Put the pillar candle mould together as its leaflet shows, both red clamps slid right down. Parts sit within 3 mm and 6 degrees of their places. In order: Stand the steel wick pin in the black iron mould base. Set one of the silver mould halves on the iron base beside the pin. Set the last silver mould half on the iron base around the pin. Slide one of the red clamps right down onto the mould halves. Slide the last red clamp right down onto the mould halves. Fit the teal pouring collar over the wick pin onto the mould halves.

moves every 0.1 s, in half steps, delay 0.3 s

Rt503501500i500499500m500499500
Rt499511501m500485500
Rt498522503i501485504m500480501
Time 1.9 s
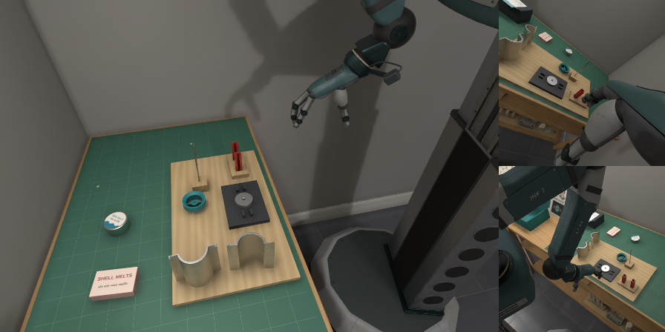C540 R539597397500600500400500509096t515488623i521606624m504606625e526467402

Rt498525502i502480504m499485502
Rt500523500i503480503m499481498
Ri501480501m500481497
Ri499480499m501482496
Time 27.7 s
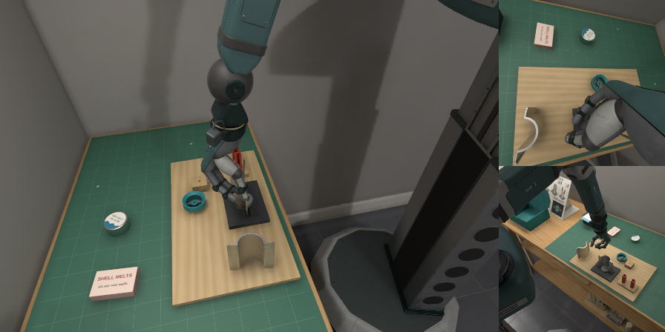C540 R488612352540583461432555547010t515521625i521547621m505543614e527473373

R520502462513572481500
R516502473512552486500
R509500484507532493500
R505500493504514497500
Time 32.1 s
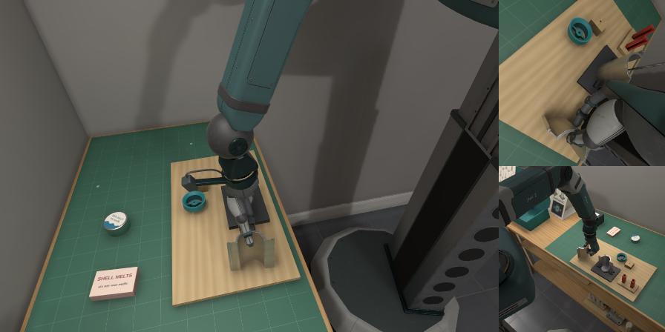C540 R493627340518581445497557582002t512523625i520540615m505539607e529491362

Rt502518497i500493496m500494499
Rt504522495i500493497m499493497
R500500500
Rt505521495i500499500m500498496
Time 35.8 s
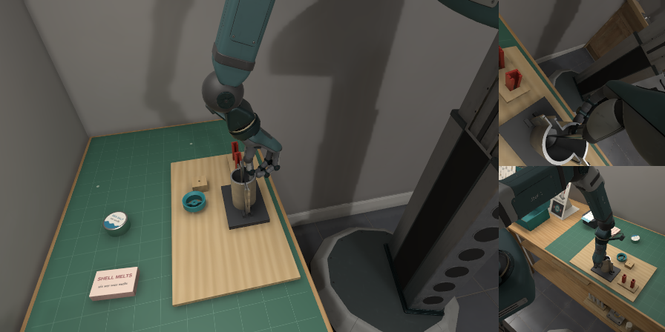C540 R500619376483597484591522535000t515532625i521543615m505544610e524483378

R497508509
R497506505
R498504500
hold
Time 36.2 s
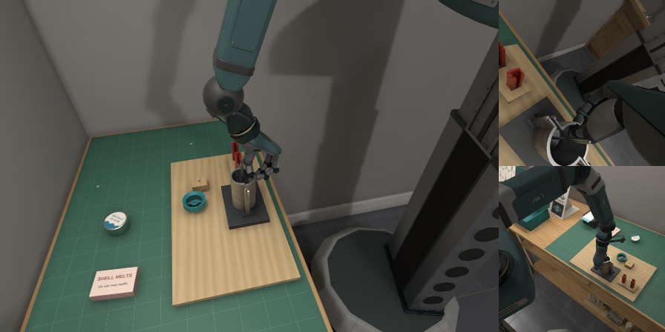C540 R500622377482597484591523534000t515532625i521543615m505544610e524485379

hold
Rt501490500i501503503m500502504
Rt503490499i501504503m500503504
Rt504490500i501504504m500505505
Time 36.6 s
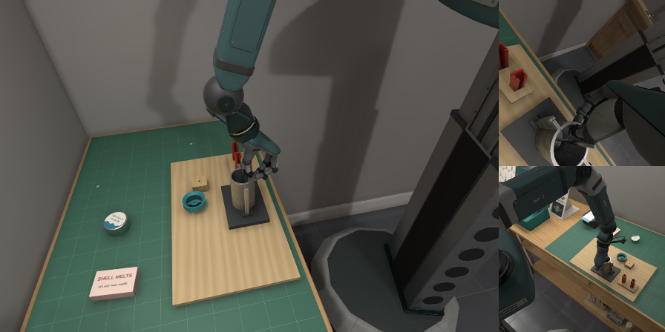C540 R500622378481597483591523534000t515532625i521543615m505543610e524485380

Rt501487499i500504503m500501501
Rt498493500i499500502m500498500
Rt497498500m500497499
Rt495499500i500499501
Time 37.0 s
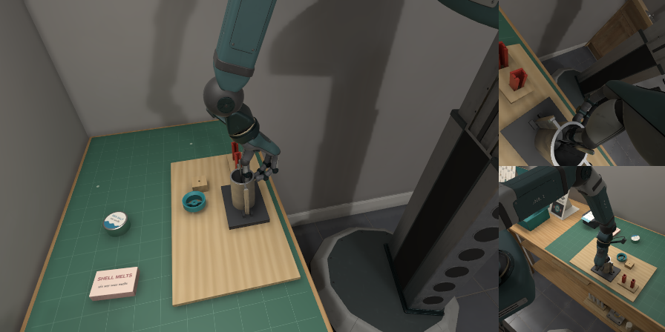C540 R500623377482597483591523534008t517523625i522546618m505546614e524486380

Rt495501500i500501501
Rt496502500i500501501m500499500
Rt499503501
Rt503502501
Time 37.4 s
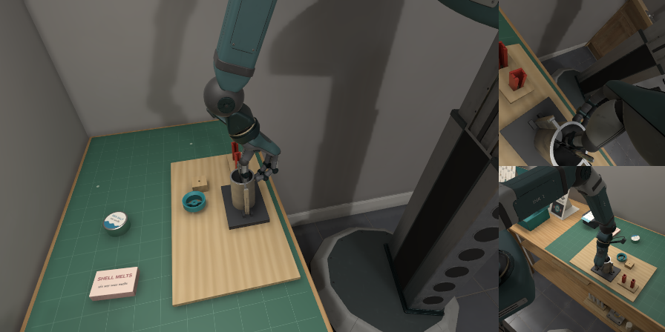C540 R500623377482597483591523534012t514518625i521547620m505544613e524486380

Rt503499500
hold
R500496502t501499499
R502490502
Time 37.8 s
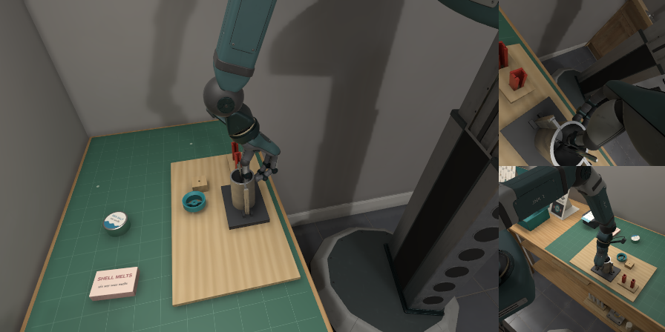C540 R500623377482597483591523534010t512521625i521548621m505543613e524486380

R502474502
R505458505t501501500
R504452513494492503500
R500456522487480506500
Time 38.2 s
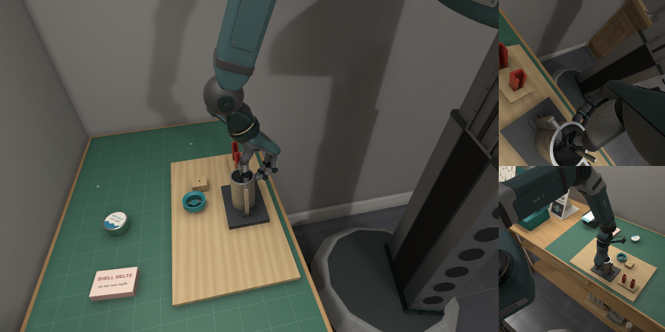C540 R500621378482597483591523534011t514520624i521548621m505543613e524483380

R490476534479462510500
R481496542474448515500
R477508545473438519500
R477510543475432521500
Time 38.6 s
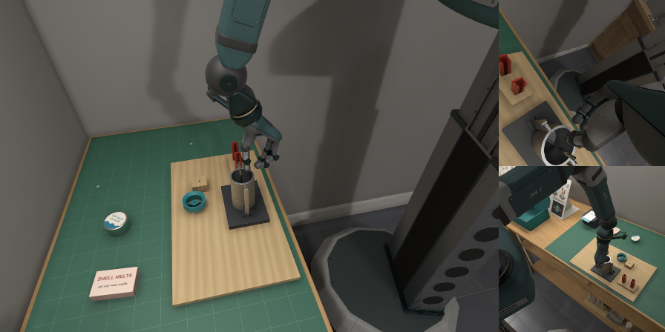C540 R500612380480595475587529541010t515521624i521548621m505543613e525473385

R478508538479428522500
R476508535482426524500
R475506533486424525500
R477506530492424524500
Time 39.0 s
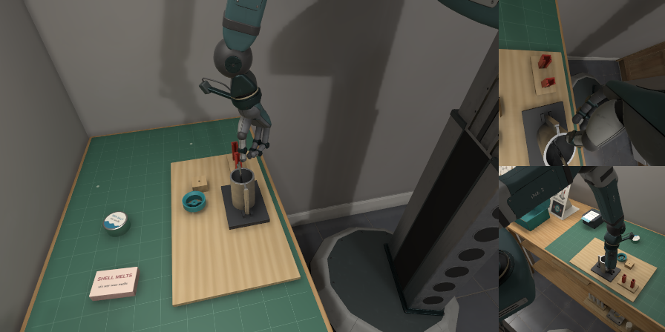C540 R496613389486585450557548567010t515521624i521548621m505543613e524472395

R478504526496422523500
R478504524500418522500
R480504524504416522500
R479504522506416521500
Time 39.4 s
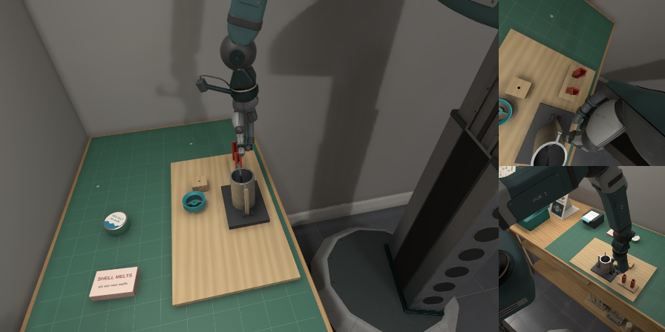C540 R492614394500580440513560579010t515521625i521548621m505543613e524472400

R479504520510414521500
R481504518514414520500
R480504516518412521500
R482504513520412521500
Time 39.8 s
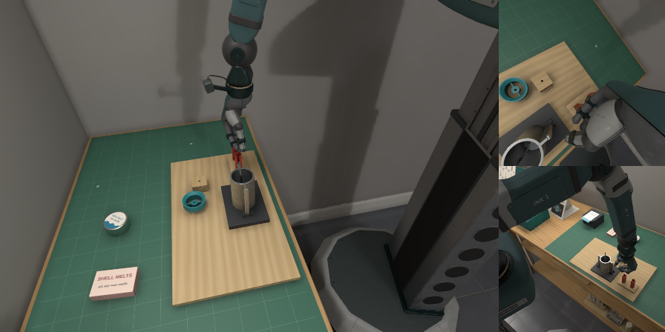C540 R488615400522582447458557571010t515521624i521548621m505543613e524473405

R484506511524416518500
R486506511523422516500
R489506508519442513500
R495504505512466508500
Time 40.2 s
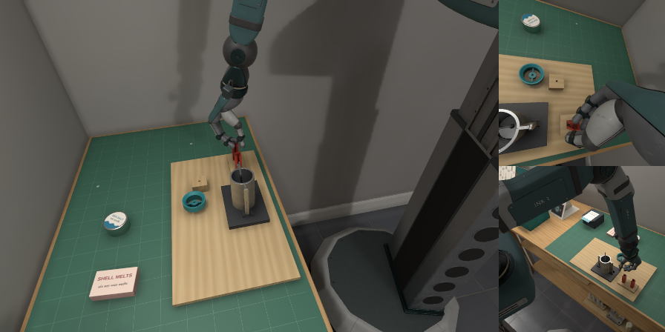C540 R484616405534592481413539531010t515521624i521548621m505543613e524475405

R498502500505486503500
hold
hold
R502500500500500500500
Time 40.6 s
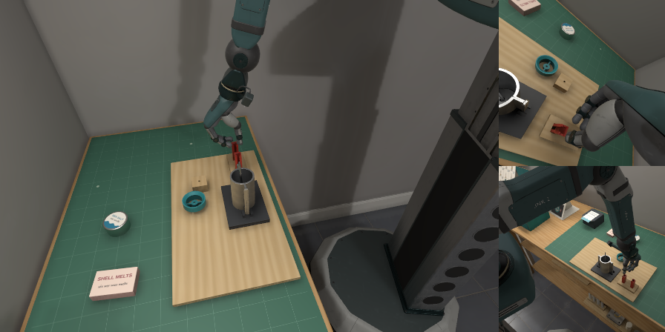C540 R482617407530595504405530502010t515521624i521548621m505543613e524476405

Rt503493500i499495496m500494493
Rt505485500m500492492
Ri500495496m500492492
Rt502490500i500496497m500493492
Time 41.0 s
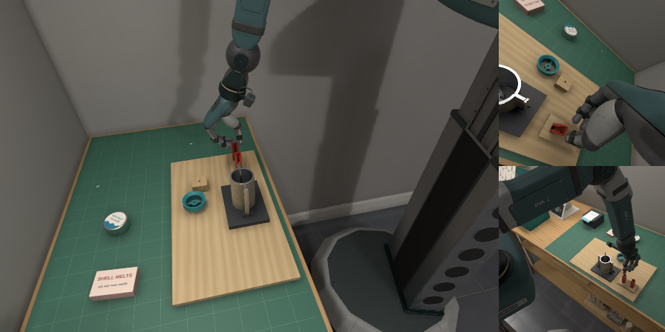C540 R482618407530595504404530501010t515521625i521548621m505543613e524476405

Rt500495500i500496497m500493491
Rt500496500i500497497m500494492
Rt500496500i500498497m501497493
hold
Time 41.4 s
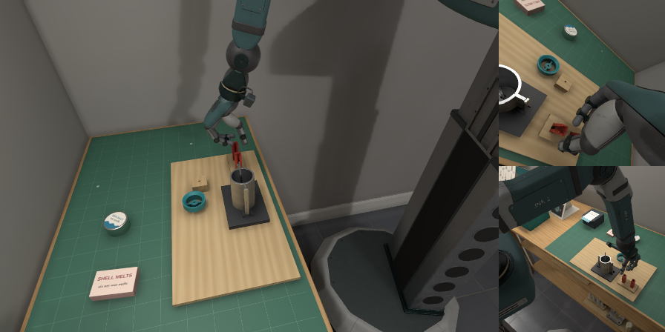C540 R482617407530595504404530501016t520506625i520541616m505533602e524476405

Rt500496500m500500496
Rt499496500m500500496
Rt499496500m500500496
Rm500500496
Rt500499500m500501496
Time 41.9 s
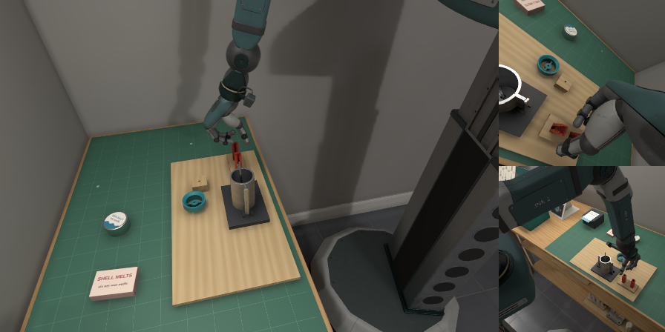C540 R482617407530595504404530501018t519500625i520538612m506529593e524476405

hold
Rm500501497
R500500502m500501497
R498500502m500501496
Rm500501497
Rm500501497
Rm500501497
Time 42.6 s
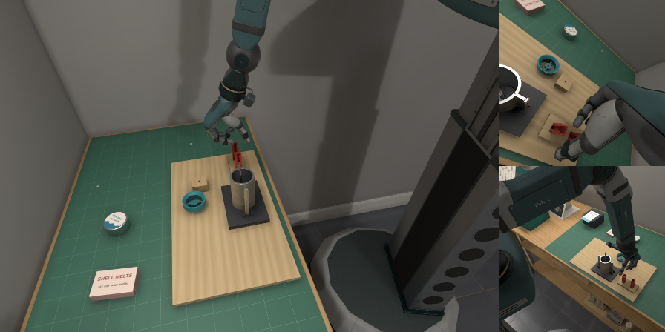C540 R482618407530595504404530501022t519497625i520538612m506530584e524476405

Rm500501497
R500506500m500501497
R498520498500498500500m500501497
R494536499m500502497
R494548499500498500500m500502497
R498548498500498500500m500502497
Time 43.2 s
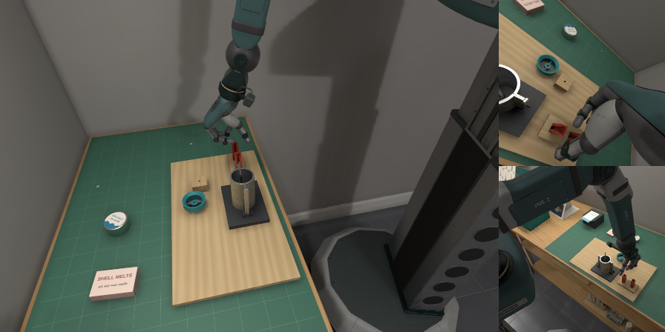C540 R482618407530595504405530501023t519497625i520538612m506532578e524478405

R504538499m500502497
R506522499
R506510501
R502504500
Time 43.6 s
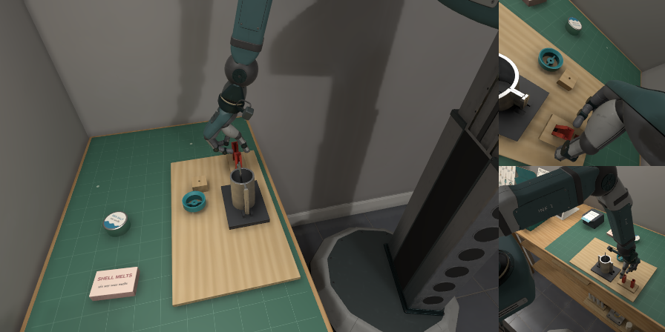C540 R481627407530595505405530500024t519497625i520538612m506534575e523485405

hold
hold
hold
Rt500517500
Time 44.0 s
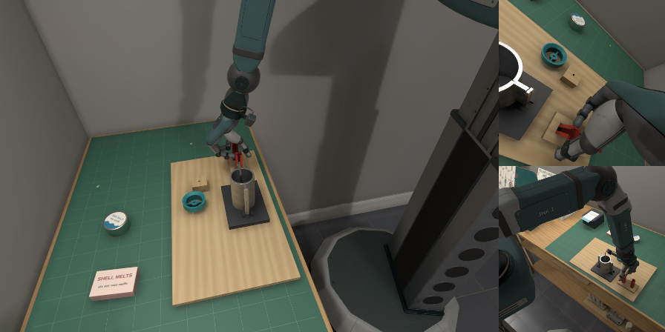C540 R482630407530595505405530500025t519497625i520538612m506536573e523488405

Rt499524501
Rt499524500
Rt500521498
Rt500523496i500496497
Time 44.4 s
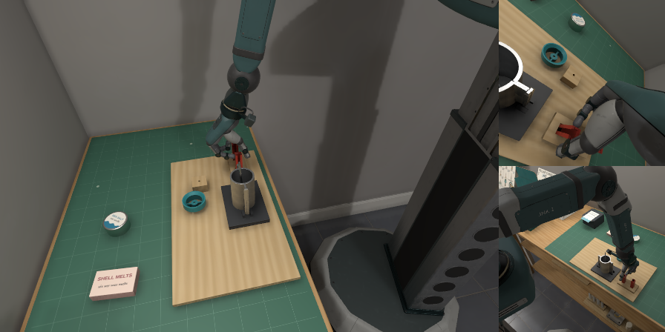C540 R482630407530595505405530500017t519505625i520538612m506536573e523488405

Rt499524496i500492495
Rt499525495i500491494
Rt500524494i499491493
Rt501524494
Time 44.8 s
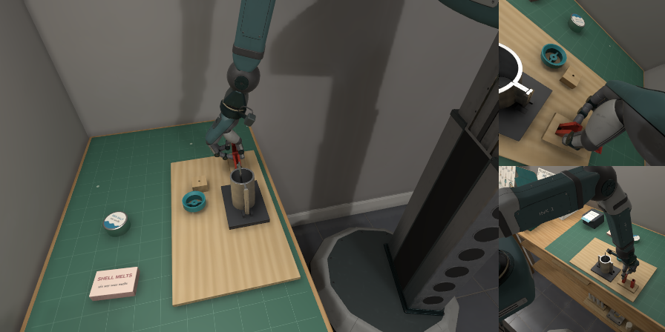C540 R482629407530595505405530500008t517517625i520543615m506536573e523487405

hold
hold
R502502502
R500498502
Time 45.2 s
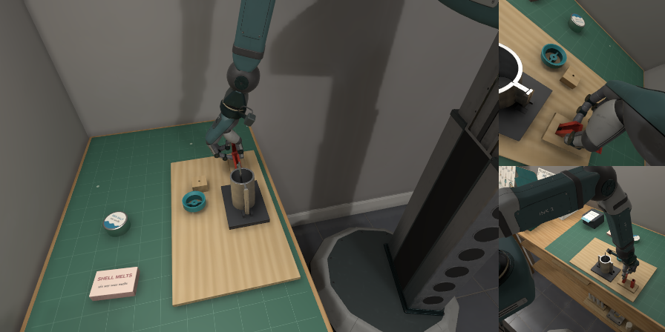C540 R482629407530595505405530500006t516519625i521544615m506536573e523487405

R500490500
R500476498
R503454491
R503436481500498502500
R506418462499494506500
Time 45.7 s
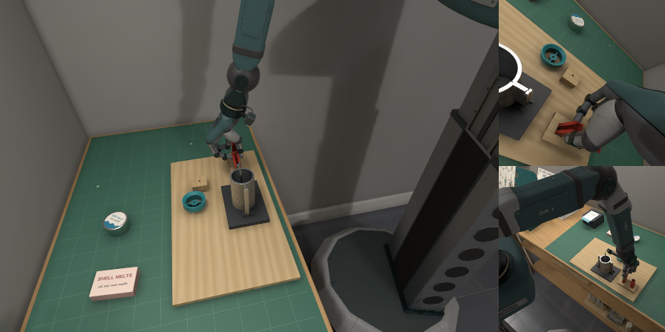C540 R482629407530595505405530500006t515519625i521545615m506536573e523486405

R508408442499492508500
R514412429498490511500
R517424424498490511500
R514450439497492507500
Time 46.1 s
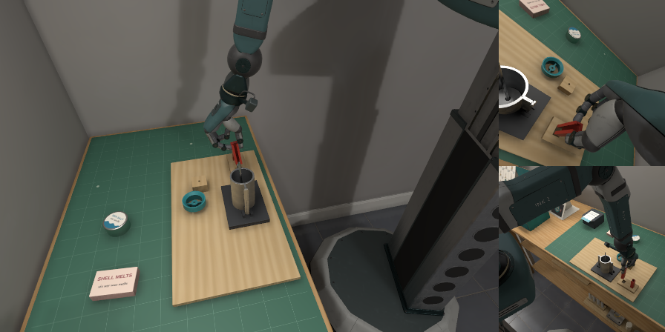C540 R483614401526596505404527497006t515519624i521545615m506536573e525469400

R507474460499496504500
R502492479498498502500
hold
hold
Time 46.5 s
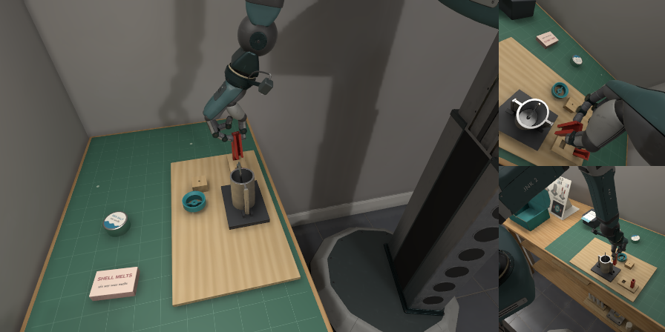C540 R485601389520598505402520491006t515519624i521545615m506536573e528459393

hold
R500502500500502500500
R500504502498504500500
R500508502496508501500
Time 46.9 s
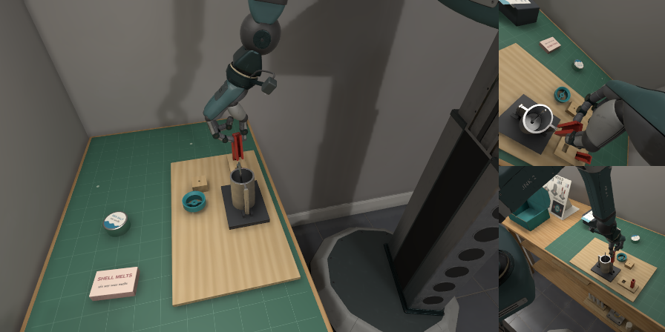C540 R485600387519598505402519490006t515519624i521545615m506536573e528458392

R500510502496510501500
R498510500494510503500
R498510500494510503500
R500512502496508501500
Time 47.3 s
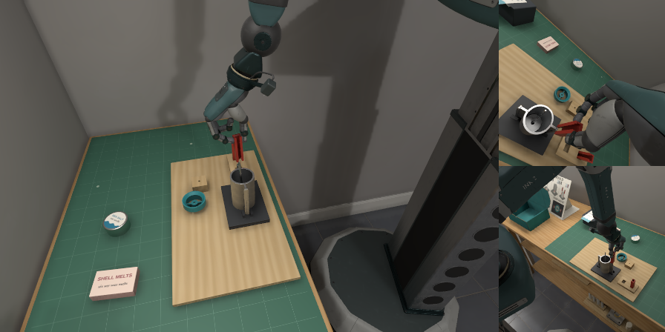C540 R485601387519598502402519494006t515519624i521545615m506536573e528459392

R500512502
R500512500
R500510500
R500510500
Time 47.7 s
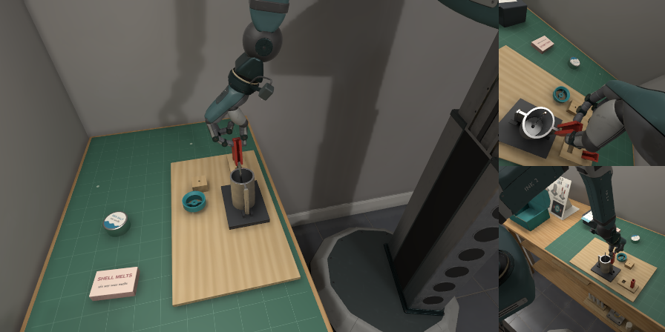C540 R485603387518598498402518500006t515519624i521545615m506536573e527461392

R500512500
R500512500
R502508500
R502504500
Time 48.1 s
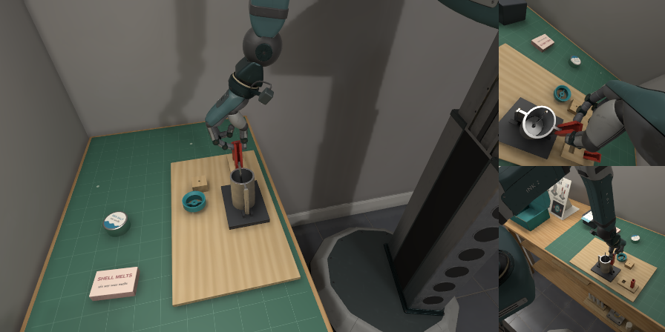C540 R485606387518598498402518500006t515519624i521545615m506536573e526464392

hold
hold
hold
R500506500500502500500
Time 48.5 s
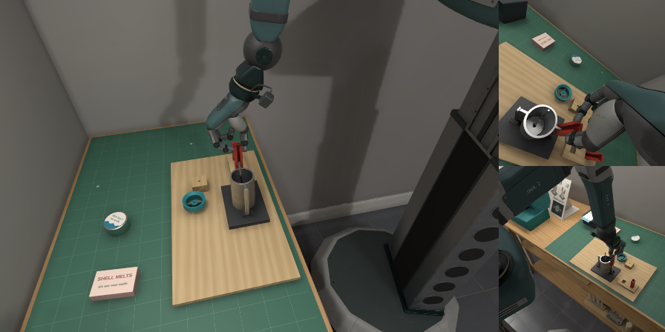C540 R485607387518598498402518499006t515519624i521545615m506536573e526465392

R500512500498504498500
R500522500498506498500
R500528500496508499500
R500536498496508499500
R500540498498506498500
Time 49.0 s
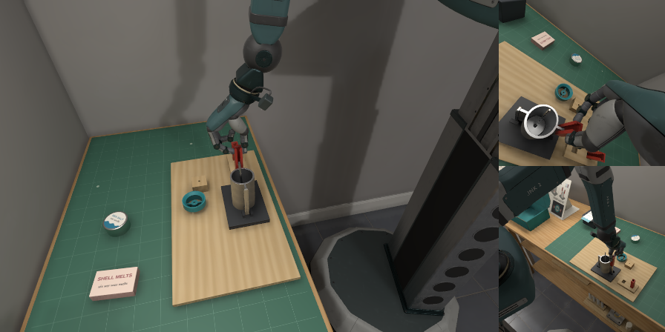C540 R485610387518598497402519502006t515519624i521545615m506536573e525467392

R500542498
R500542500500502500500
R500536500
R500528500
